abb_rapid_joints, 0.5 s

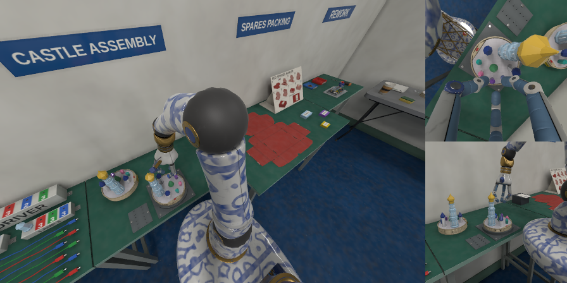R joints -5 8 0 124 14 48 -12, 406 80 170, 0 19 -98, 99 14 3, 26, tips 0 -23 146, 17 10 147, -18 10 147. Torso joints 515. Base. Camera 6 106 739, 56 -39 -73, -57 -82 0
MoveAbsJ [-5.4,7.7,0.2,123.9,14.3,48.3,-12.3], vmax, fine, tool0;
g_MoveTo 25.9;
Set_thumb [0.0,-22.6,146.3];
Set_index [16.6,9.8,146.9];
Set_middle [-18.2,10.3,146.8];
Set_torso [515.0];
Set_base [0.0,0.0,0.0];

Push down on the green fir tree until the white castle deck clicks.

MoveAbsJ [-4.5,15.4,1.7,127.8,19.6,37.2,-19.5], vmax, fine, tool0;
g_MoveTo 6.7;
Set_thumb [0.0,-13.0,146.9];
Set_index [8.9,5.2,147.0];
Set_middle [-9.0,5.4,146.9];
Set_base [-0.1,0.0,0.0];
